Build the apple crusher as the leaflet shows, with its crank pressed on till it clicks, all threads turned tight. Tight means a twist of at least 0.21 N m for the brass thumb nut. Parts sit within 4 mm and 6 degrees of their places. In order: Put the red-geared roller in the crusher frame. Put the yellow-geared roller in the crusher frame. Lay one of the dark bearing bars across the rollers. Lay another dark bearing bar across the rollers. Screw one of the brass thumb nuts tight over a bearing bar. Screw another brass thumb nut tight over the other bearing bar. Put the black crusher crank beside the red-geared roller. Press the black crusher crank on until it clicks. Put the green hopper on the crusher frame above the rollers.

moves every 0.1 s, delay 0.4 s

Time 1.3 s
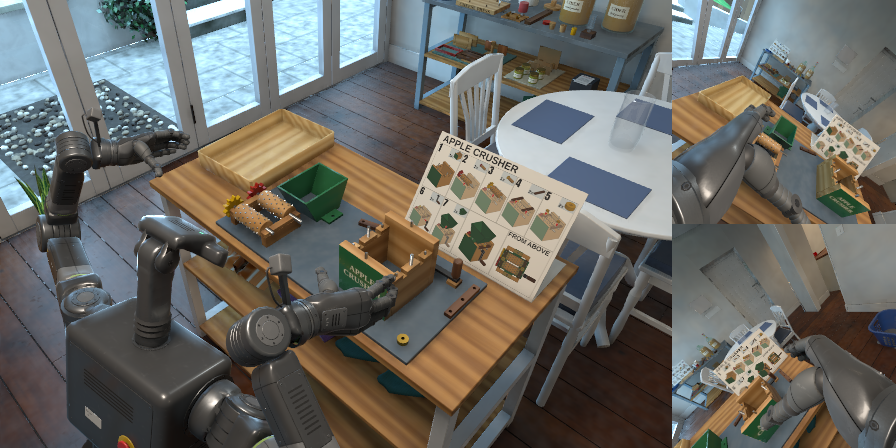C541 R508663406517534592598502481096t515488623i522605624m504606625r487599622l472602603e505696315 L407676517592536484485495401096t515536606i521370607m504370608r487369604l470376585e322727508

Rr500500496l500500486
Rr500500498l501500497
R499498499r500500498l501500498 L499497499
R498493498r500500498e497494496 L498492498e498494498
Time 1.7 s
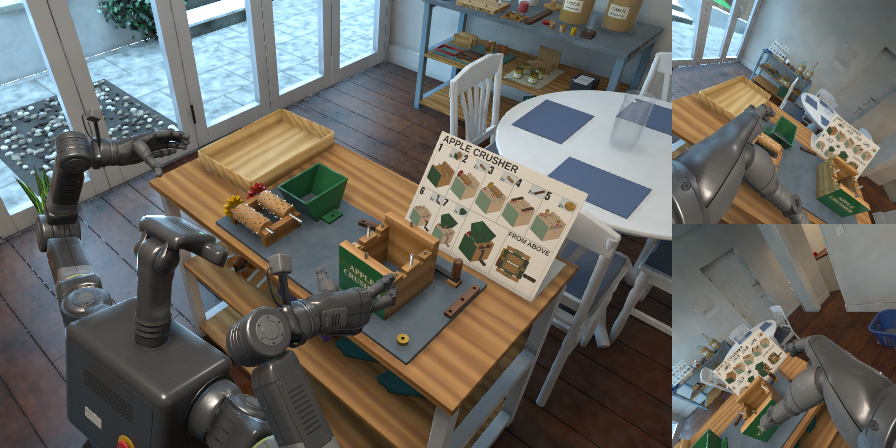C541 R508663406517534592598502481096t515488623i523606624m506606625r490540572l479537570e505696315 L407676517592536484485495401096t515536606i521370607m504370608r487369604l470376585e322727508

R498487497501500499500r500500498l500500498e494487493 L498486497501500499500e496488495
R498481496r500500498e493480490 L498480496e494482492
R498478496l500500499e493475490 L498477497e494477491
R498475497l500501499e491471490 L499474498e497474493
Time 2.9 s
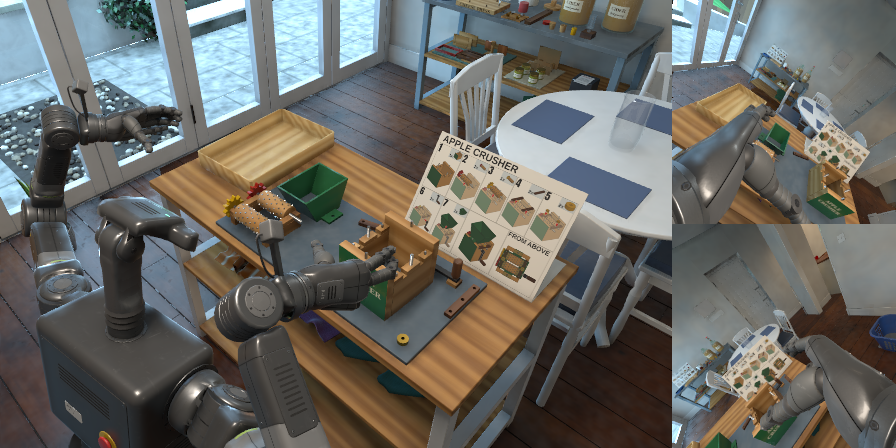C541 R506644405517534593598502481096t515488623i523606624m506606625r490540566l479539560e497673307 L406657515592535485485496401096t515536606i521370607m504370608r487369604l469375583e320707503

R501479501e494472493 L501478501e498478494
R501477501e494471494 L501477501e498477494
R501476501e493471494 L501477501e499476495
R501478501e494473495 L501479501e499478495
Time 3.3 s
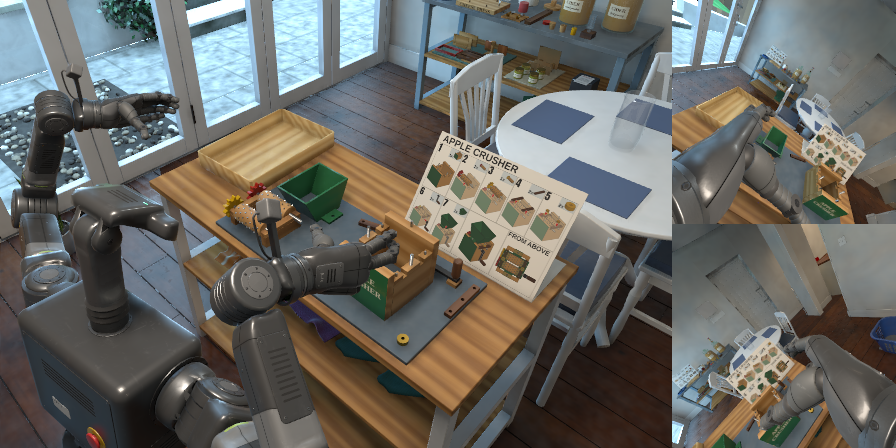C541 R506636405517534593598502481096t515488623i523606624m506606625r490540566l479539560e495663304 L406648515592535485485496401096t515536606i521370607m504370608r487369604l469375583e319699501

R501480502e495474495 L501480501e499479496
R501480502e495474495 L501480501e500479496
R501479501e495474496 L501479502e500479496
R501479501e495474496 L501479502e500479497
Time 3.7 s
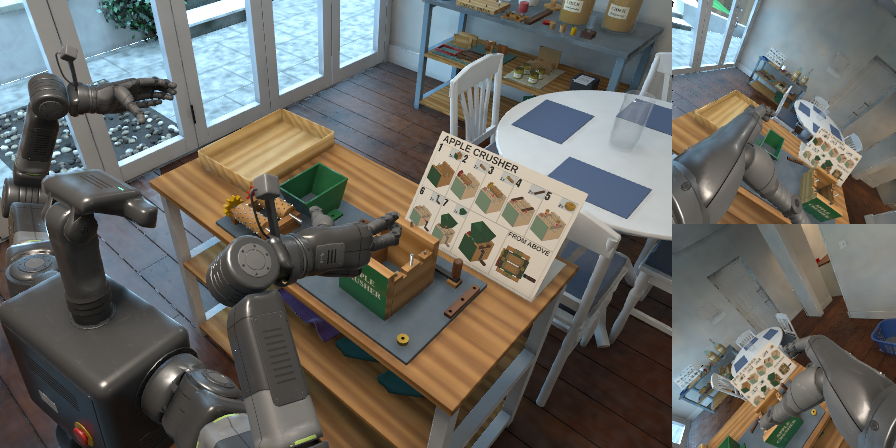C541 R506626405517534593598502481096t515488623i523606624m506606625r490540566l479539560e492651302 L406639516592535485485496401096t515536606i521370607m504370608r487369604l469375583e319689499

R502480501e496474496 L502480502e500479497
R502479502e496473496 L502479501e500478497
R502478502e496472497 L502479501e500477497
R502477502499500501500e495471497 L501478502e501477498
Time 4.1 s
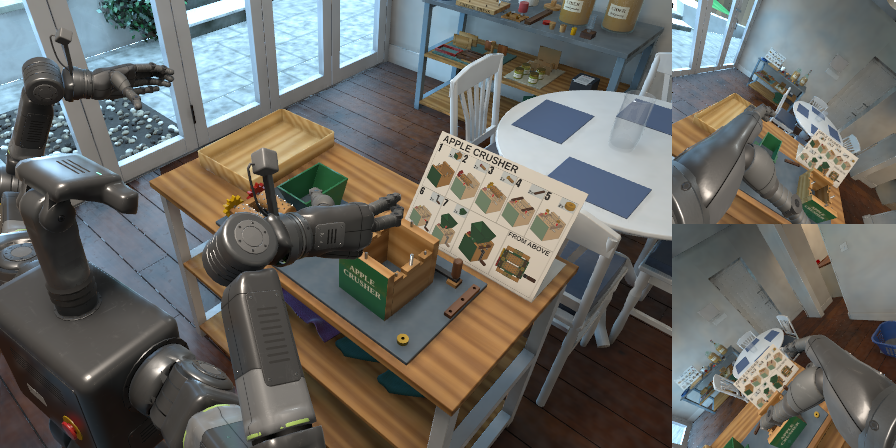C541 R507618405517533593598502481096t515488623i523606624m506606625r490540566l479539560e490641300 L406631516592535485485496401096t515536606i521370607m504370608r487369604l469375583e319681497

R502479502e496473497 L501480502499500501500e501478498
R502483502e498476497 L501483502e499480497
R501488502e499482497 L502488502e498486497
R501493502e500490498 L502493502
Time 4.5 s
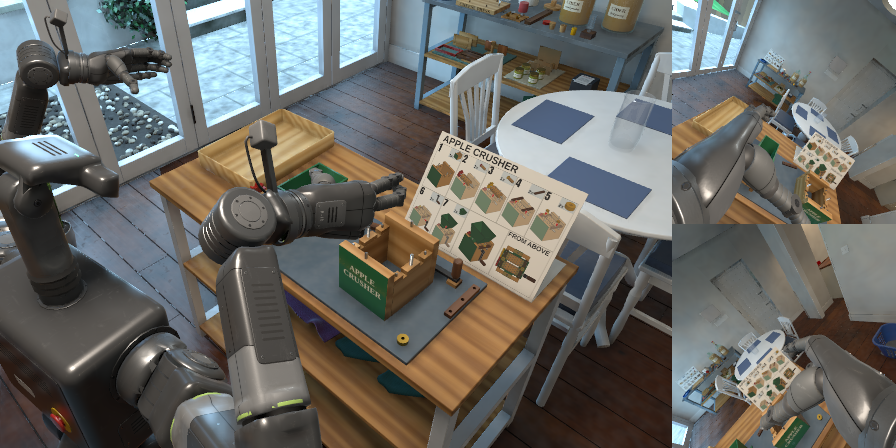C541 R507610406517534593598502481096t515488623i523606624m506606625r490540566l479539560e489629299 L407623516592535485485496401096t515536606i521370607m504370608r487369604l469375583e319672496

Re499496500
L501499501
R501499501
hold
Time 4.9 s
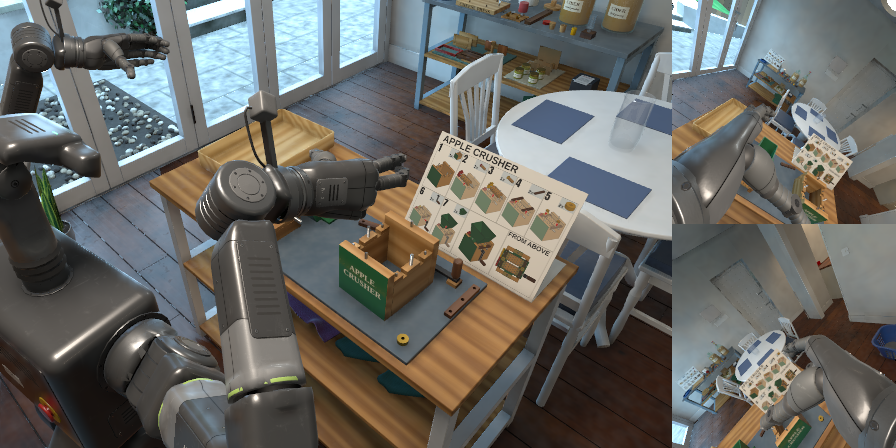C541 R507603406517534592598502481096t515488623i523606624m506606625r490540566l479539560e488622298 L407617516592536484485495401096t515536606i521370607m504370608r487369604l469375583e318666495

hold
hold
B506498497
B518495491
B532491484
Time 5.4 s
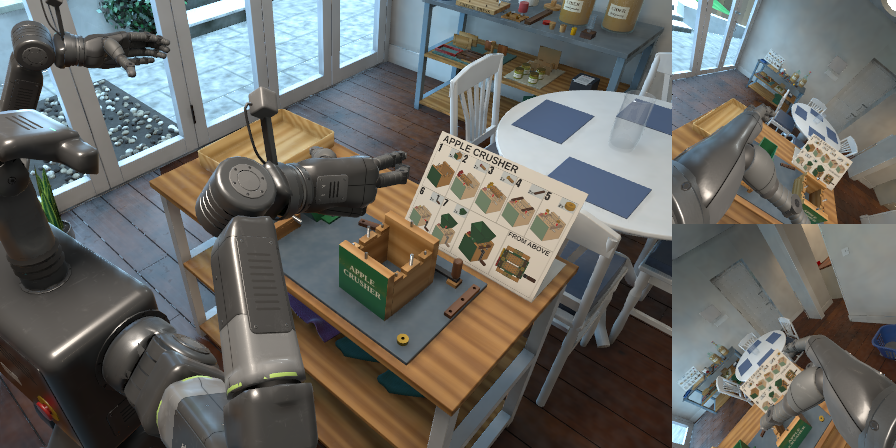C541 R507603406517534592598502481096t515488623i523606624m506606625r490540566l479539560e488622298 L407617517592536484485495401096t515536606i521370607m504370608r487369604l469375583e318666495

B543488479
B551485475
B557483472
B560482470
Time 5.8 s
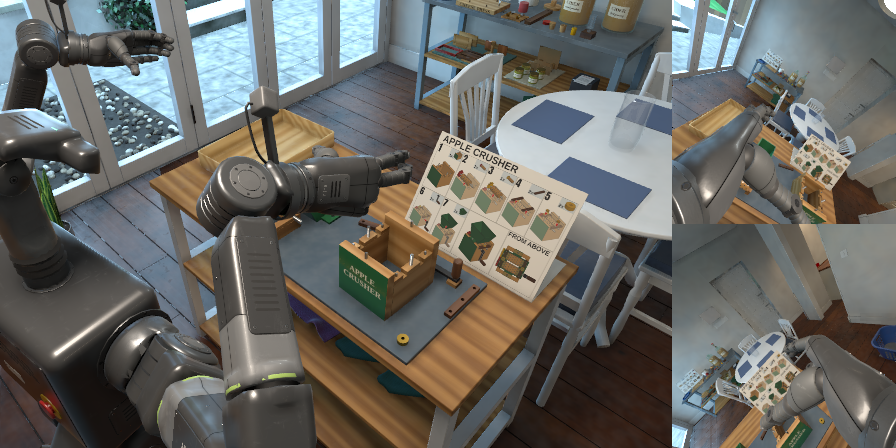C541 R511603407519534592598502479096t515488623i523606624m506606625r490540566l479539560e491621301 L414616520592535482483495402096t515536606i521370607m504370608r487369604l469375583e327666502

B559482471
B554483473
B545486477
B535490482
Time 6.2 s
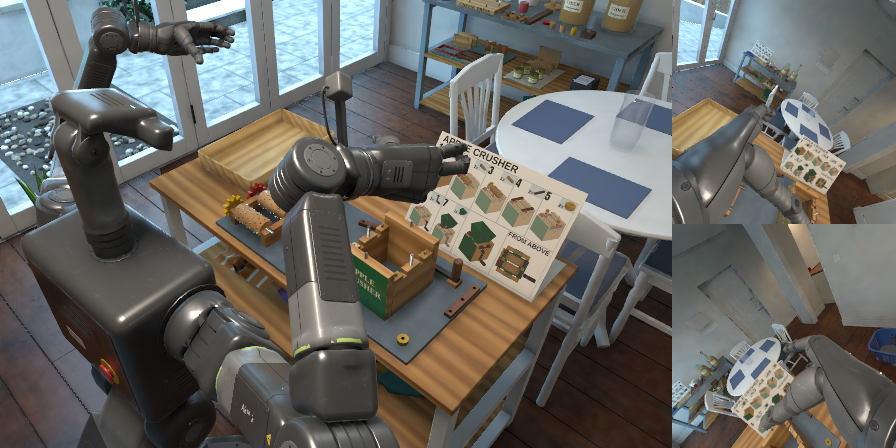C541 R535603414527535590596502471096t515488623i523606624m506606625r490540566l479539560e504621308 L447617535590536475475494403096t515536606i521370607m504370608r487369604l469375583e356666522

B524493488
B511497495
hold
hold
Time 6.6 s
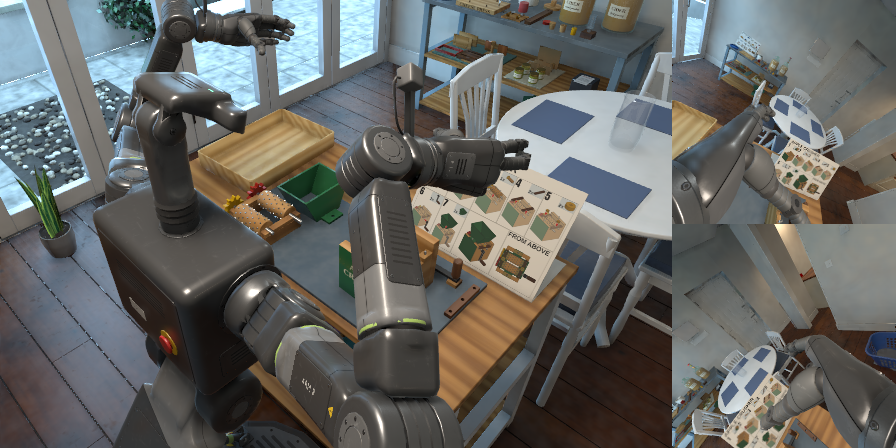C541 R555604417533535588593503464096t515488623i523606624m506606625r490540566l479539560e515622313 L475617543588536468468494405096t515536606i521370607m504370608r487369604l469375583e383666537

hold
hold
hold
hold
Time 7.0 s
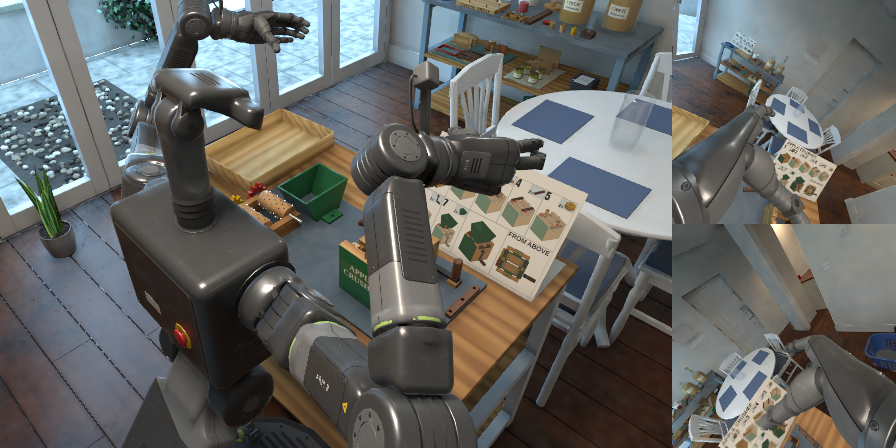C541 R555603416534534588593502464096t515488623i523606624m506606625r490540566l479539560e516622314 L477616543588536468467495406096t515536606i521370607m504370608r487369604l469375583e386666539

hold
hold
hold
hold
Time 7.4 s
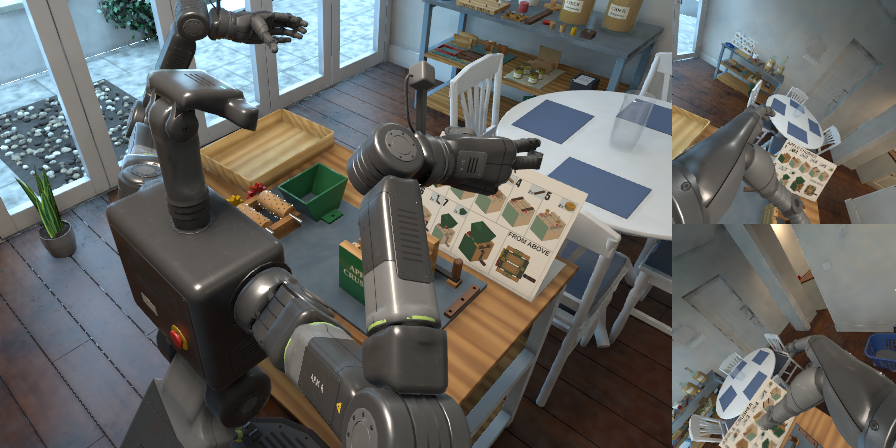C541 R556603417534534588593502463096t515488623i523606624m506606625r490540566l479539560e516622314 L478617544588536468467495406096t515536606i521370607m504370608r487369604l469375583e387666539

R500500503501498502500t500502501i500495501m500498500 L500505502502502501500t500498502i500502502m500502502r500502502l501502503
R498500506503495504500t500507501i500489501m500492500 L500510503505504501500t500492507i500508507m500508507r500508507l502507508
R495500510505492507500t500511501i501486501m500488500 L498519504509507502500t500489509i500509508m500509508r500509508
R492499512507489509500t500513501i501488500m500488500 L497525505513509503500i500504502m500502501r500505504l501503504
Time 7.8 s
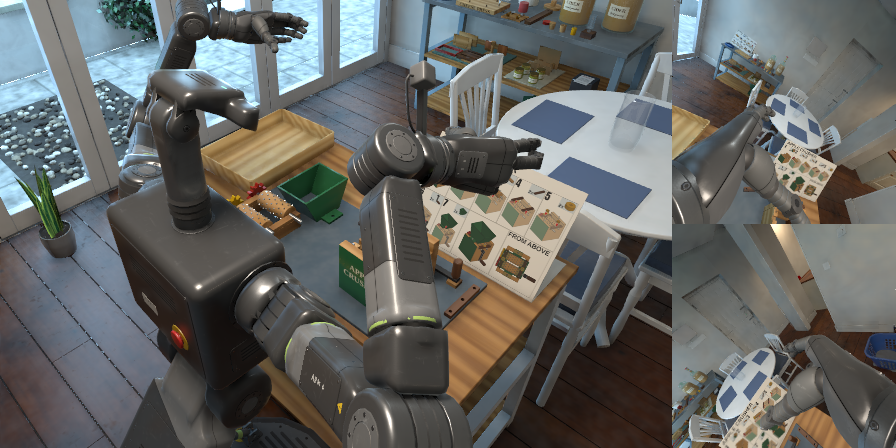C541 R555603417534534588593502463096t515488623i523606624m506606625r490540566l479539560e516622314 L477616544588536468467495406096t515536606i521370607m504370608r487369604l469375583e386666539

R490499514508487510500t500512500i500489500m500488500 L496529505515510503500t500503498i500501501m500502501r500502501l500501501
R490499515509486511500t500512500i500489500m500488500 L495531506516511503500t500502499i500504503m500504503r500504503l501503503
R490499514509486511500t500512500i500488500m500488500 L495531506516511504500t500501500i500503503m500504504r500504503
R490497513510486511500t500512500i500489500m500488500 L496532506516512504500t500497502i500504503m500504503
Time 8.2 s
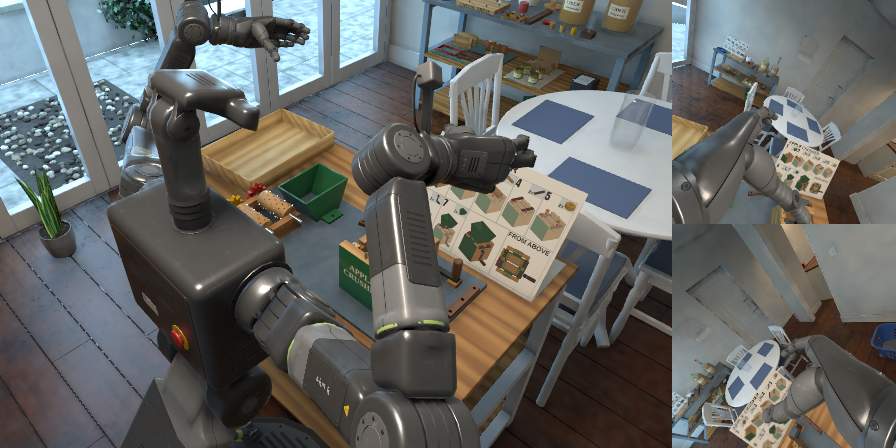C541 R553603420522531593596512473079t515499624i524591626m506595625r490540566l479539560e520624314 L476623545584542465459504409096t515527614i521378614m504377615r487377612l471381591e381670537

R489496512510486511500t500511500i500495500m500489500 L496532505516512504500t500497502
R489494510510487512500t500508500i500496500m500495500 L496532505516512504500t500495503i500502501
R489493509510487512500t500502500m500496500 L496531505516511504500t500483507i500510504m500506502
R489492508511487511500t500499500m500499500 L496531505517511504500t500499500i501500500m501500500
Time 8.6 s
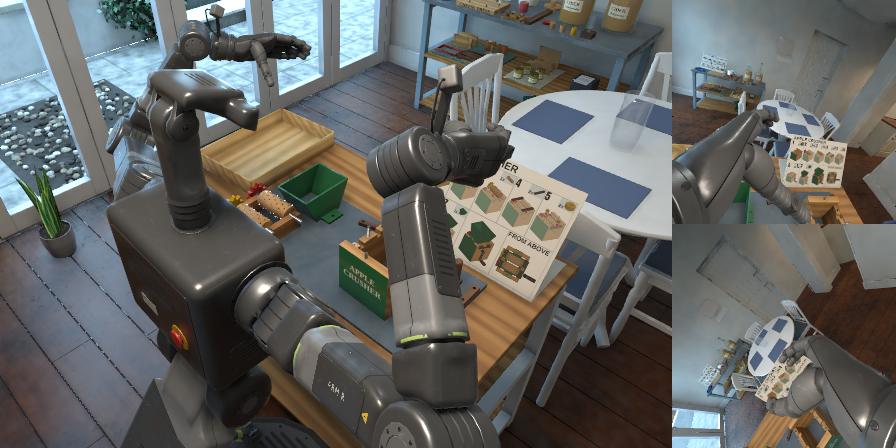C541 R547602426499520598596529495049t515513625i524576626m506580625r490540566l479539560e526629315 L473637547576554463445522420096t515528614i521381616m504380617r487381614l472384593e374677533

R490491506511487511500t500506499i500495499m500495499r500500499l500500499 L496531505517512504500i500498499m500499499
R491489504511488511500t500502500i500499500m500499500 L496532505516512504500i500495498m500497499
R492487502512488512500i500501500 L496533505516512504500
R492486501512489512500 L495532504516512504500t500501500
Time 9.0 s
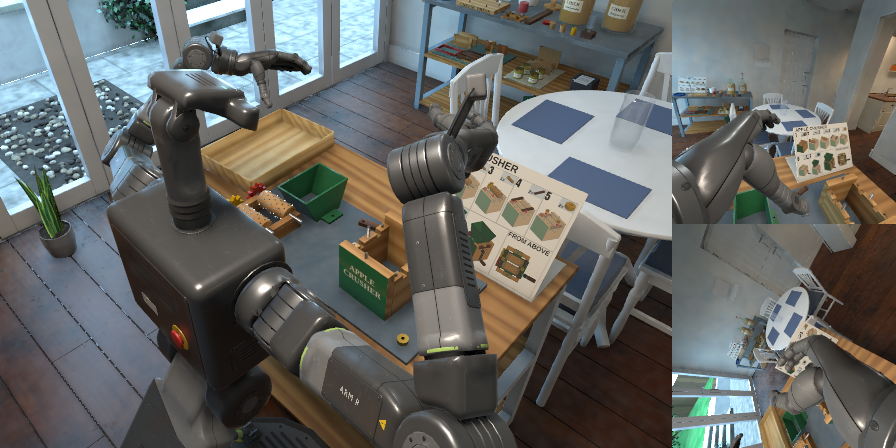C541 R541599430479503598589543518038t515519625i524573626m506573625r490540566l479539560e531635317 L471650549567566465432536436096t515517619i521387619m504385619r487381614l472384594e371684529

R493485499512489512500i500501500 L495531504516512503500
R495485498512489512500r500500501l501500501 L495532504516511504500
R497484496512489512500 L496532504517511504500
R499483495512490512500 L496532504517512504500
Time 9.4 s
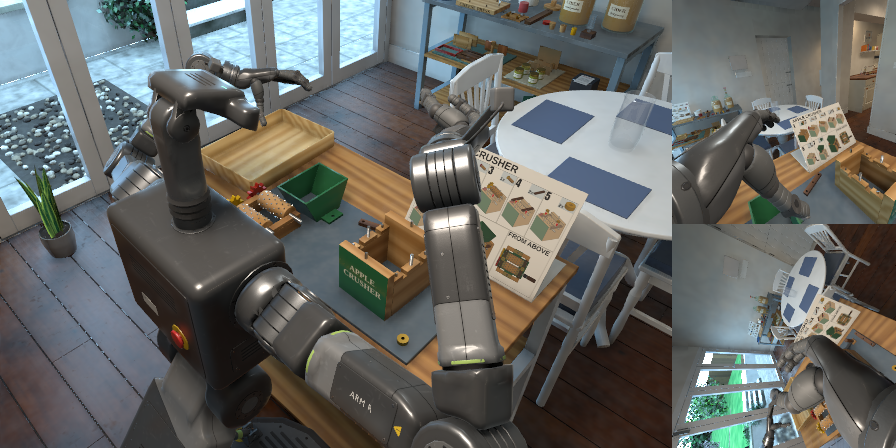C541 R537593430464483592576552539035t515522624i524572625m506572625r490540566l478539559e536641318 L469664551558576471421544458096t515524616i521382617m504382618r487381614l472384594e372691527

R500483494512491513500 L495532504516512504500
R501482493513491513500 L495532504516512504500
R503482491513491513500 L495532504517512504500
R506482489513491513500 L495533504517511504500
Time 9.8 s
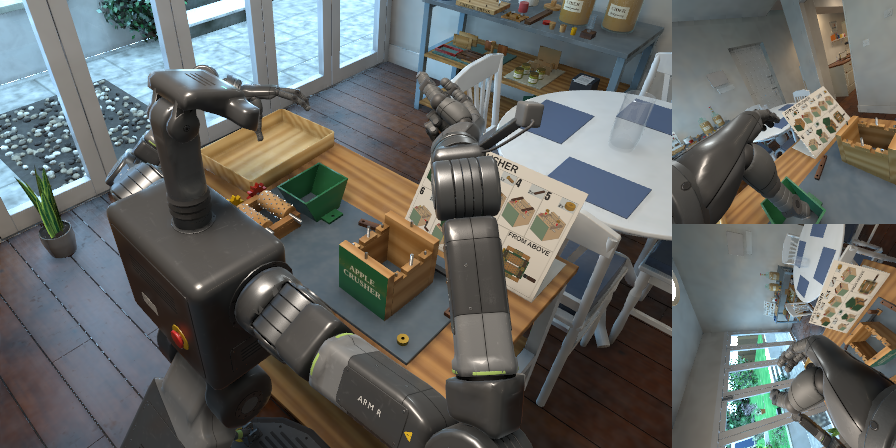C541 R535586428456462581560555558035t515522625i524572625m506572625r490540567l479539560e539646320 L466677552551584481414548482096t515524616i521382617m504382618r487381614l472384594e373697524

R508483488513492513500 L495533503516511504500
R510483488513492514500 L495533503516512504500
R512484487513493514500 L495532504516512504500
R514485487512493514500 L494532504516511503500
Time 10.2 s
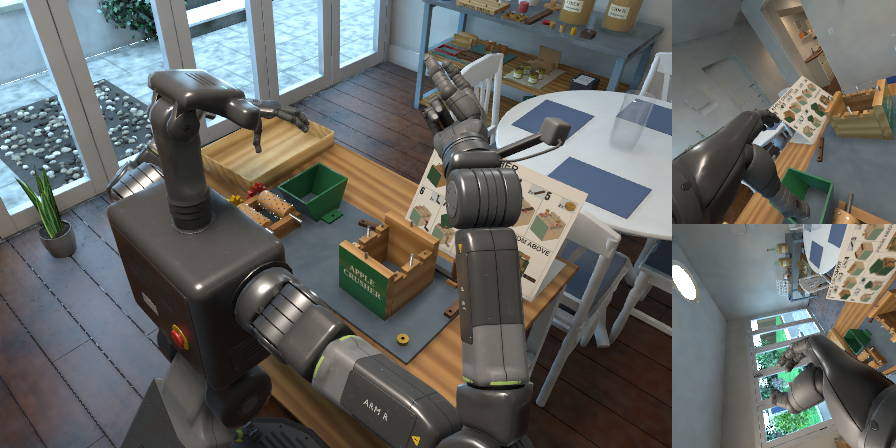C541 R535578424456440567542552574035t515522625i524572625m506572625r490540567l479539560e542652321 L464690554544590493411544507096t515524616i521382617m504382618r487381614l472384594e373701522

R516486486512493514500 L494533504516512503500
R518487485512494515500 L494533503516512504500
R520488484513494515500 L495533503517512504500
R522490484513494515500 L495533503517511504500
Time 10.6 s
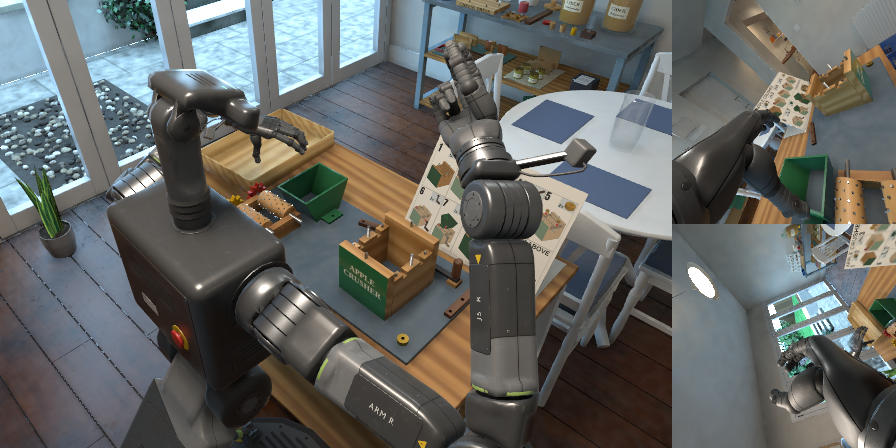C541 R540571418463421550524544587035t515522625i524572625m506572625r490540567l479539560e544658323 L461704556540592507412536531096t515524616i521382617m504382618r487381614l472384594e372704519

R523491485512494515500 L494533504516511504500
R524492485511495515500 L494532504516511504500
R524494486511495515500 L494531504515511503500
R523496487510496514500 L494529503514510503500
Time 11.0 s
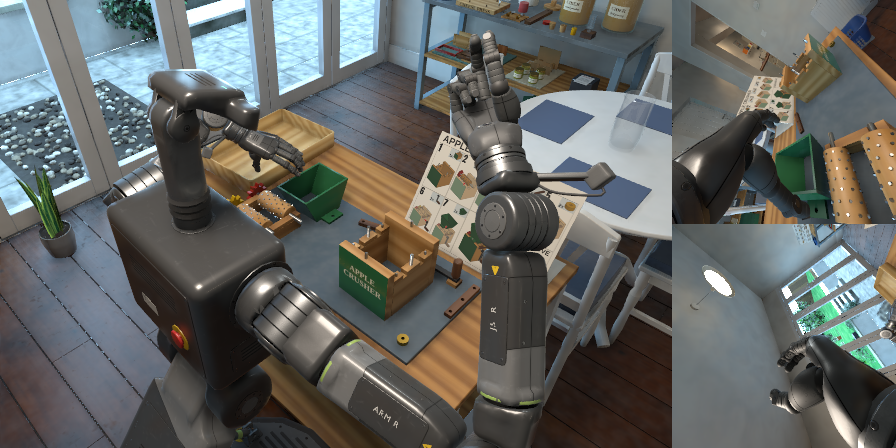C541 R548566410477408532508531595035t515522625i524572625m506572625r490540567l479539560e546664325 L459718558538590522417522552096t515524616i521382617m504382618r487381614l472384594e370707515

R519498491508497511500 L496523503511508503500
R513499494505498507500 L498515502507505502500
R507500497 L499507501503503501500
R503500500501499502500 L499502500501501500500
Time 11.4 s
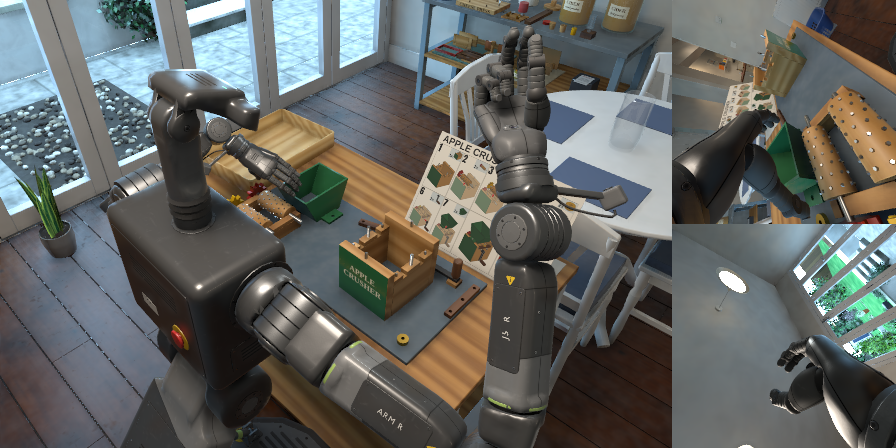C541 R558563404495401516497516599035t515522625i524572625m506572625r490540567l479539560e548669328 L456730560538586535426506567096t515524616i521382617m504382618r487381614l472384594e369710512

hold
R499499501500500500500
hold
hold
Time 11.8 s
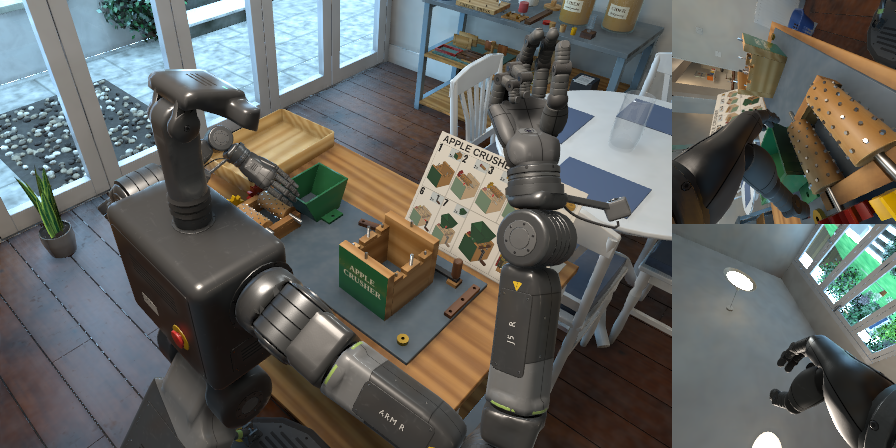C541 R562563402502401511494511599035t515522625i524572625m506572625r490540567l479539560e548671329 L456734560539584538429500571096t515524616i521382617m504382618r487381614l472384594e368710511

L501500501
hold
hold
hold
hold
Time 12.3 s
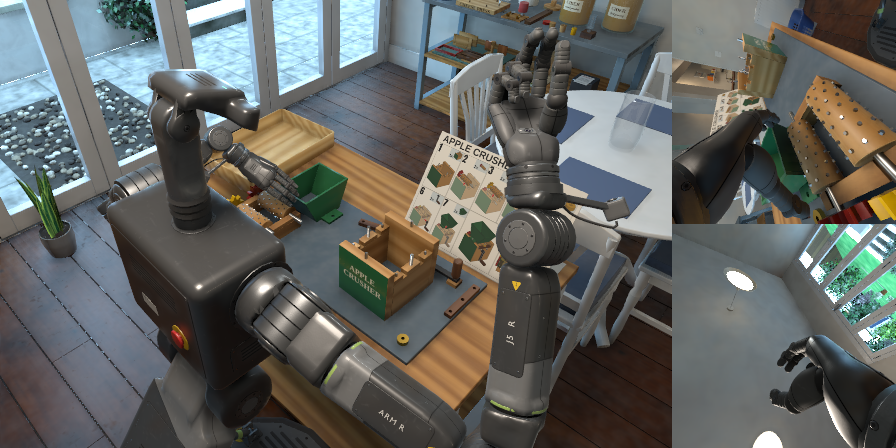C541 R562563402502401511494511599035t515522625i524572625m506572625r490540567l479539560e548670329 L456734560539584539429500571096t515524616i521382617m504382618r487381614l472384594e368710511

R501499502
hold
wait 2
L499505499
L497510498500499501500
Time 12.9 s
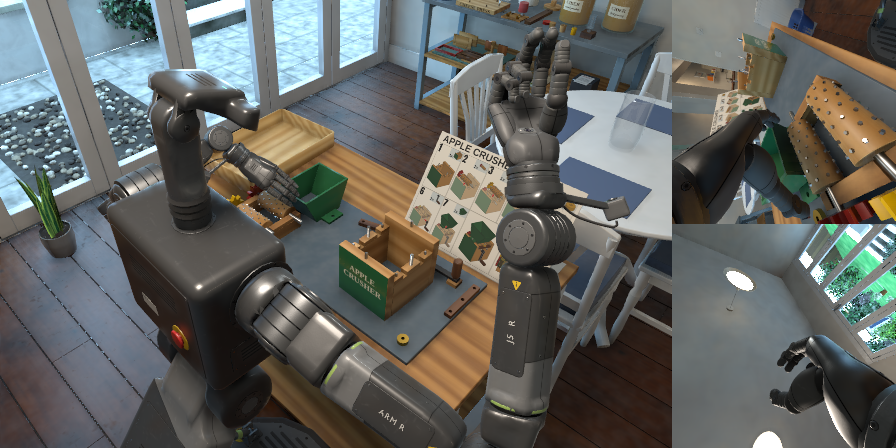C541 R562563402502401511494511599035t515522625i524572625m506572625r490540567l479539560e548670329 L456734560539584539429500571096t515524616i521382617m504382618r487381614l472384594e368710511

L497515497
L498517498
L499517499
L499513501
L500507501
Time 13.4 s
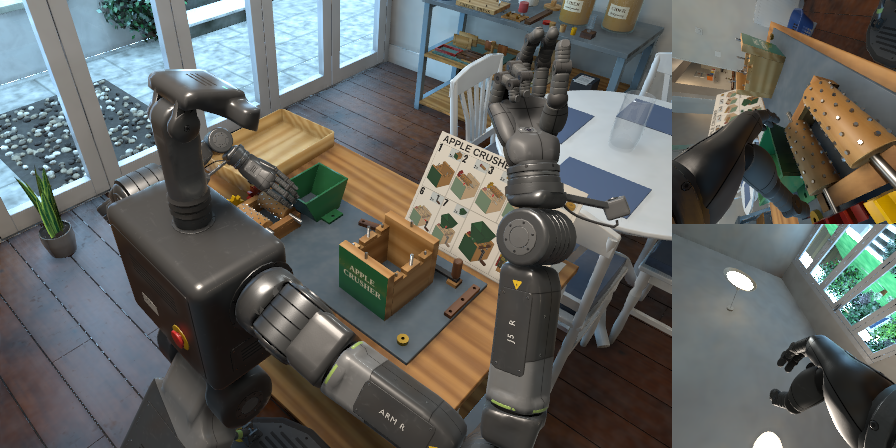C541 R562563402502401511494511599035t515522625i524572625m506572625r490540567l479539560e548670329 L455737560538584539429500570096t515524616i521382617m504382618r487381614l472384594e367711509

hold
hold
hold
hold
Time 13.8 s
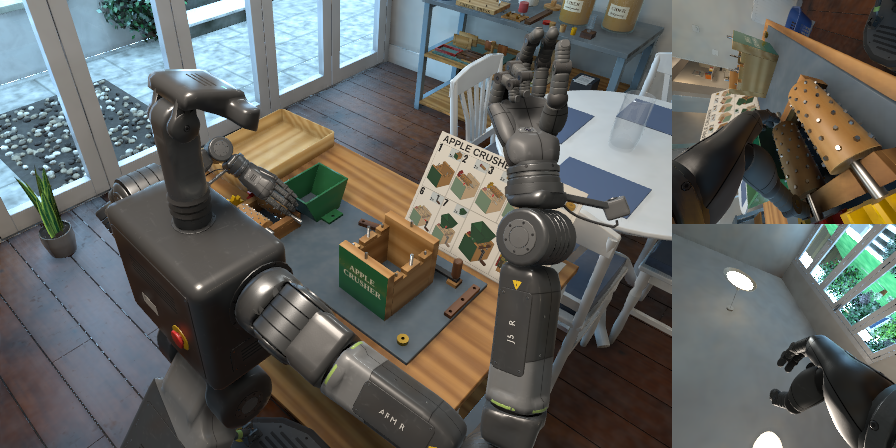C541 R562563402502401511494511599035t515522625i524572625m506572625r490540567l479539560e548670329 L454743559538584539428500570096t515524616i521382617m504382618r487381614l472384594e368713508

hold
hold
L501499501
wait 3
Lt500495503i500505503m500505503r500505503l500505504
hold
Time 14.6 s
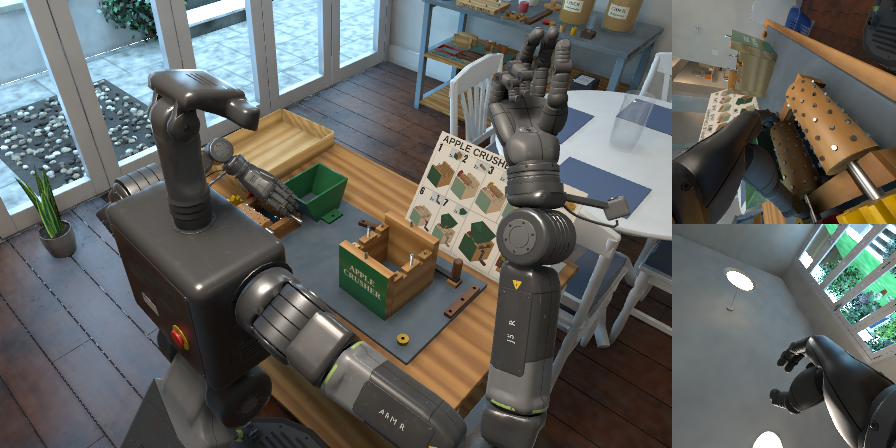C541 R562563402502401511494511599035t515522625i524572625m506572625r490540567l479539560e548670329 L455743559538584539429500570096t515524616i521382617m504382618r487381614l472384594e368713508

Li500505503m500505503r500505503l500505504
Li500504503m500504503r500504503l500505504
Lt500503498i500501501m500504503r500504503l500505504
Li500500499m500505503r500505503
Lm500506502r500506502l500506504
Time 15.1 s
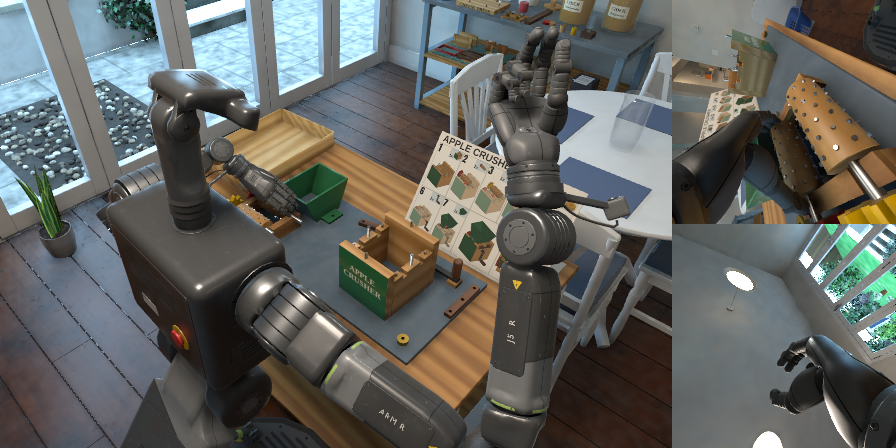C541 R562563402502401511494511599035t515522625i524572625m506572625r490540567l479539560e548670329 L455743559538584539429500570096t515520619i521386619m504386621r487386617l472389597e368713508

Lt500500499i500502501m500501500l500503502
Lt500490504i500507504m500503500
R500499501 Lt500480507i500513505m500506501
Lt500474507i500517505m500509501
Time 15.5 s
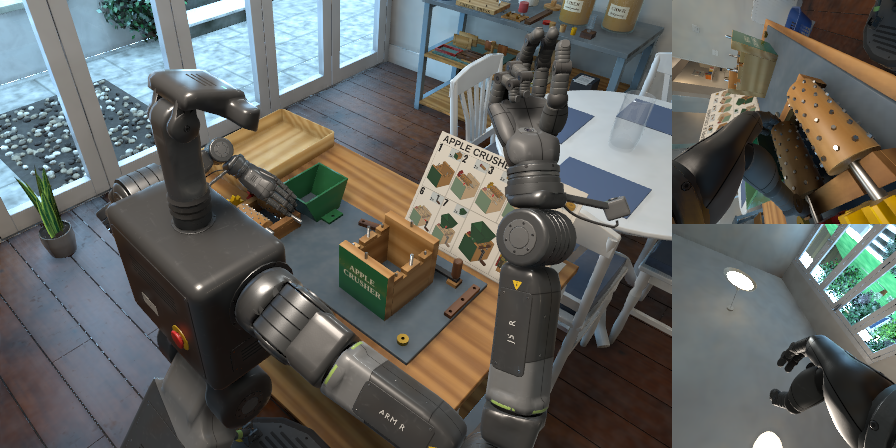C541 R562563402502401511494511599035t515522625i524572625m506572625r490540567l479539560e548670329 L455743559538584539429500570096t515523617i521387619m504391624r488392621l472395602e368713508

Lm500511501
Lt501479504
Lt501481504i500517505m500513502
Lm500514502
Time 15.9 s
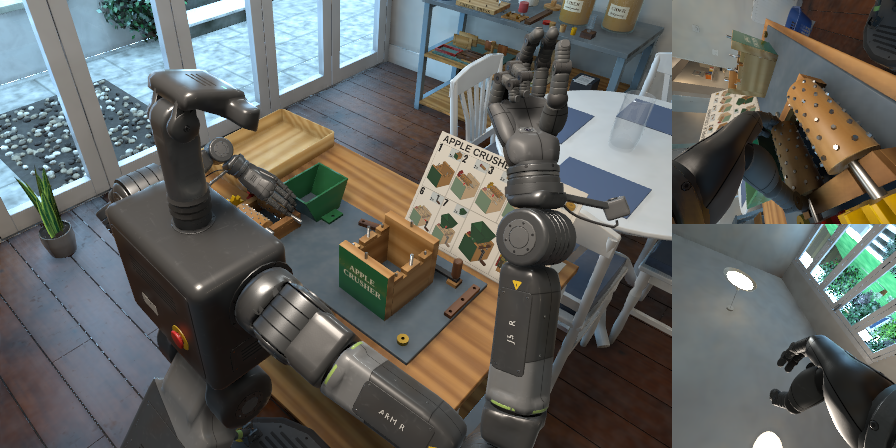C541 R562563402502401511494511599035t515522625i524572625m506572625r490540567l479539560e548670329 L454743560538584539428500570096t515517620i521388621m504390624r488394621l472397603e368713508

hold
hold
R505500500502500502500 L500494501
R511501497504499505500 L500485500t500482503i499518505
R519502492507498509500 L498475498
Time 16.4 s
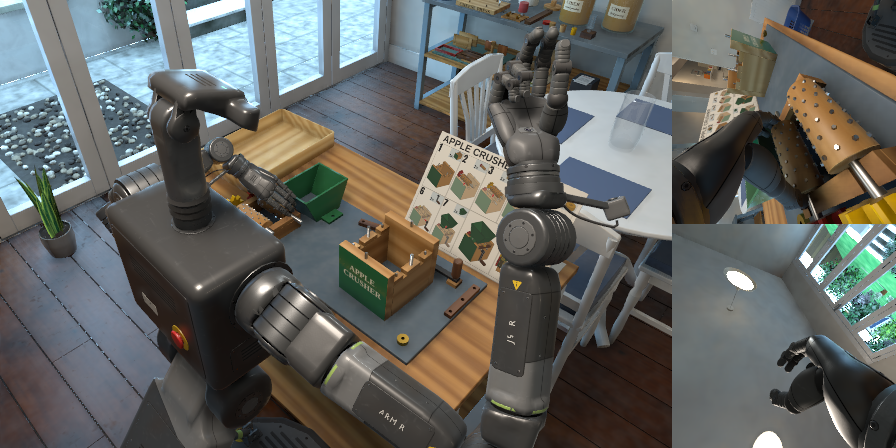C541 R562563402502401511494511599035t515522625i524572625m506572625r490540567l479539560e548670329 L454743559537584540428499570096t515516621i521388620m505389623r488394621l472397603e368713508

R526503488509498512500 L494468494
R530506485511498515500 L491460490t496483503m499515502
R532508485512498516500 L492456488
R533510485512497516500 L504457483t495484502i500519505m500515502
R534512486512497516500 L520464477499500501500
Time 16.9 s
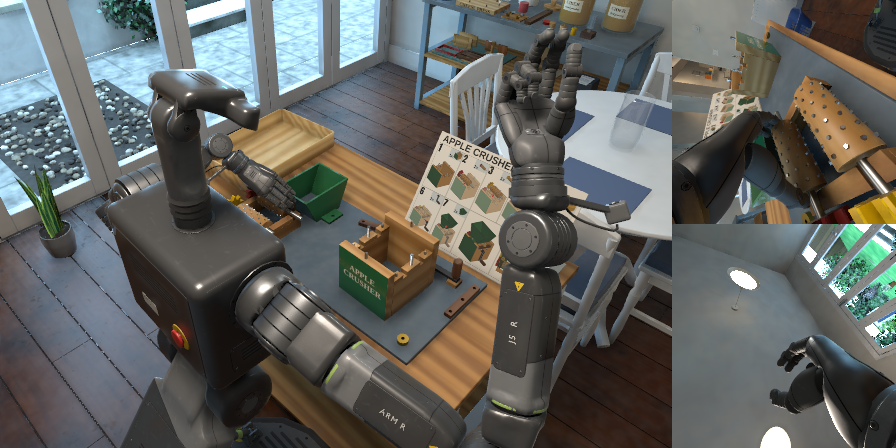C541 R568563399510401504491503600035t515522625i524572625m506572625r490540567l479539560e549674331 L454736559538584539429500570096t518515621i521387620m505389623r488394621l472397603e366710509

R535515487511498517500 L533474470498500501500t494484502
R535517488511498517500 L540483466498500501500
R534519489511498516500 L542487463498501501500e527504516
R533521489511498516500 L542487462498501501500t494485502
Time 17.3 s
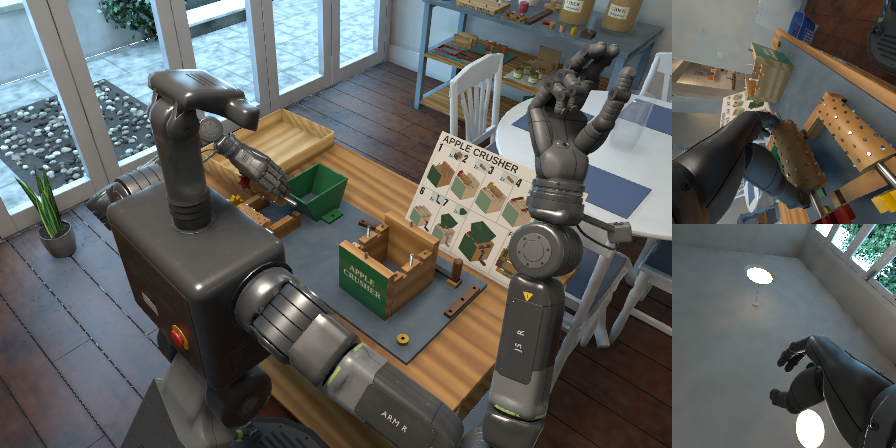C541 R581567392531406489489485598035t515522625i524572625m506572625r490540567l479539560e550680334 L453720553538584539429500570096t518515621i521388620m504389623r488394621l472397603e364705512

R532523490510498517500 L542488462498501501500
R532525491510498518500 L542488461
R530527493510498517500 L542487462498501501500t495486502i501519506m500516503
R529530494510497517500 L541487462e555510509
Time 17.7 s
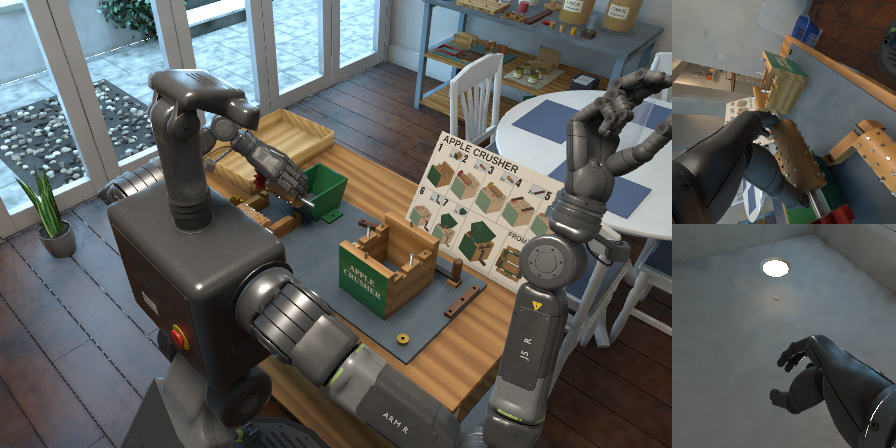C541 R596575387552418476491467594035t515522625i524572625m506572625r490540567l479539560e550685336 L469714539536586537429500570096t517515621i521388620m505389623r488394621l472397603e374705519

R526532496509497518500e498512505 L541488462498501501500e558510505
R521531498508496518500 L541488462
R511531503505494517500 L541487462498500501500
R502530508503491517500 L541487462498500501500
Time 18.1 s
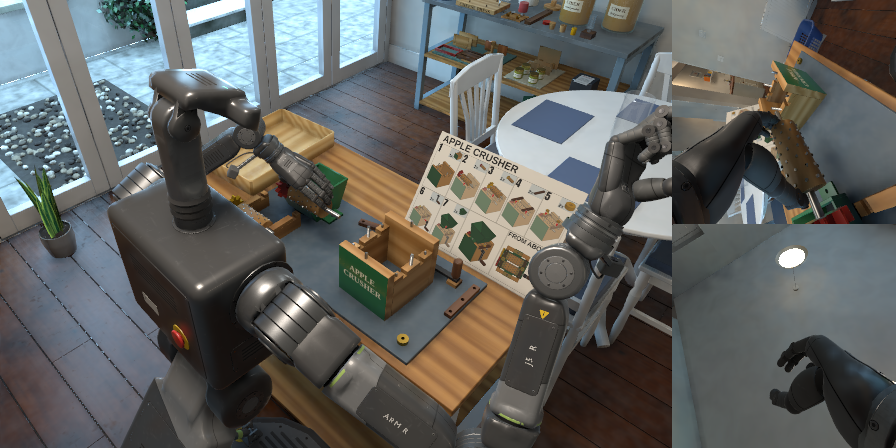C541 R609586383570437468498453588035t515522625i524572625m506572625r490540567l479539560e549690338 L485709523534588534429500571096t515515621i522388620m505389624r488394621l472397603e393708524

R493529512501489516500 L540487462498501501500
R487527514500488516500 L539487462t497486503i499518505m499515502
R484527516499487516500 L540488462498501501500e555494485
R484527516499487515500 L538492464e549495482
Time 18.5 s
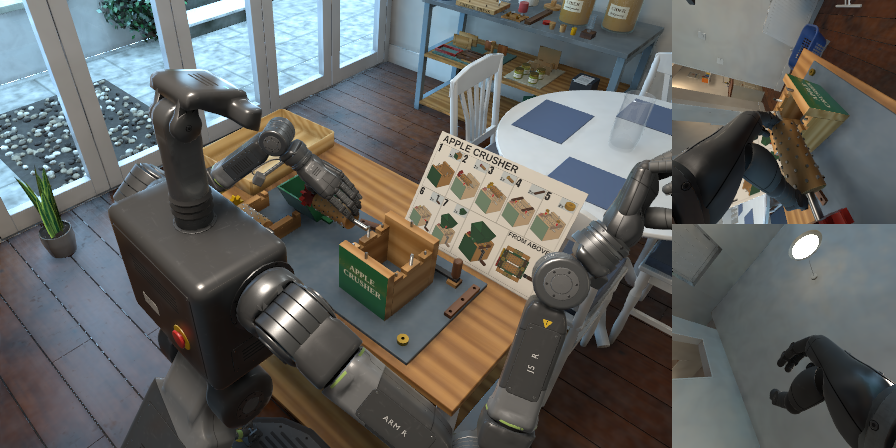C541 R618601383586459468505445583035t515522625i524572625m506572625r490540567l479539560e546692336 L503705507532589532429500571096t515516621i522389621m505390624r488394621l472397603e417709525

R485525515499488514500 L528509473
R486523514500489513500 L516527484499500500500t498485503
R488516511500491510500 L505532495
R492511508500494507500 L499524499
